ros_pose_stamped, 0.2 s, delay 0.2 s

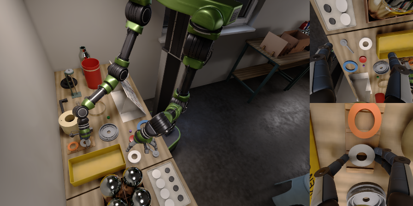R 650 -52 21, 17 -6 -98, -18 -98 3, 59, tips 0 -38 145, 12 37 147, -12 39 147. L 473 294 231, 0 0 -100, 83 -56 0, 126, tips 0 75 145, 12 -74 147, -12 -74 147. Base. Camera 766 570 1041, -52 -42 -74, -72 69 11
right_pose: {position: {x: 0.6501, y: -0.0516, z: 0.0211}, orientation: {x: 0.992, y: -0.088, z: 0.086, w: 0.020}}
right_gripper: {position: 0.0592}
right_thumb: {thumb_x: 0.0000, thumb_y: -0.0385, thumb_z: 0.1455}
right_index: {index_x: 0.0115, index_y: 0.0370, index_z: 0.1466}
right_middle: {middle_x: -0.0115, middle_y: 0.0386, middle_z: 0.1466}
left_pose: {position: {x: 0.4734, y: 0.2944, z: 0.2308}, orientation: {x: -0.884, y: -0.467, z: 0.001, w: 0.000}}
left_gripper: {position: 0.1261}
left_thumb: {thumb_x: 0.0000, thumb_y: 0.0752, thumb_z: 0.1454}
left_index: {index_x: 0.0115, index_y: -0.0741, index_z: 0.1465}
left_middle: {middle_x: -0.0115, middle_y: -0.0741, middle_z: 0.1465}
base: {forward: 0.0000, left: 0.0000, turn_left: 0.000}

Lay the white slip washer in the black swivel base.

right_pose: {position: {x: 0.6502, y: -0.0530, z: 0.0380}, orientation: {x: 0.992, y: -0.088, z: 0.087, w: 0.020}}
right_gripper: {position: 0.0432}
right_thumb: {thumb_x: 0.0000, thumb_y: -0.0337, thumb_z: 0.1446}
right_index: {index_x: 0.0115, index_y: 0.0340, index_z: 0.1458}
right_middle: {middle_x: -0.0115, middle_y: 0.0344, middle_z: 0.1458}
left_pose: {position: {x: 0.4735, y: 0.2945, z: 0.2307}, orientation: {x: -0.884, y: -0.467, z: 0.001, w: 0.000}}
base: {forward: 0.0001, left: 0.0001, turn_left: 0.000}
